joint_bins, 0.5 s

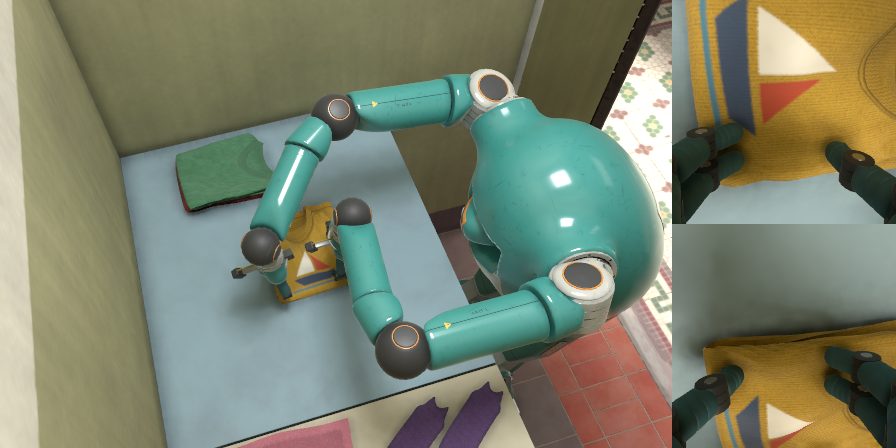R joints 122 30 -99 62 -73 91 -43, 567 -71 35, -13 -26 -96, 15 -96 24, 59, tips 0 -39 146, 12 38 147, -12 38 147. L joints 114 35 -80 104 -96 71 9, 439 -87 34, 10 -23 -97, 6 -97 23, 60, tips 0 39 145, 12 -38 147, -12 -37 147. Torso joints 398. Base. Camera 598 665 1340, -12 -53 -84, -97 23 -2

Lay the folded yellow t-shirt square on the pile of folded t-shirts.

134 131 131 129 131 135 127 123 128 130 128 128 128 128 128 128 128 134 130 134 129 136 134 127 125 128 128 128 128 128 129 128 129 127 128 128 128 128
